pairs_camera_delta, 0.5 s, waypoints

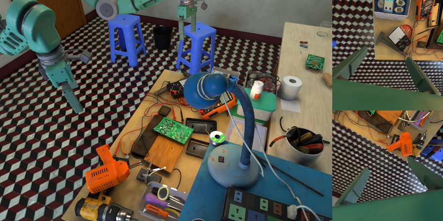R -273 -44 692, 10 65 75, 37 67 -64, 104. L 108 -387 1145, 8 77 63, -55 56 -62, 104. Base. Camera 831, 0 -71 -70

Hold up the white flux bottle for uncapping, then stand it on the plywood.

R: position x=+1 y=-2 z=+4 rotation rx=+0.2 ry=+0.0 rz=+0.0 | L: position x=+1 y=-4 z=+2 rotation rx=+0.1 ry=+0.1 rz=-0.1 | base forward=+0 left=-13 turn_left=-1.1
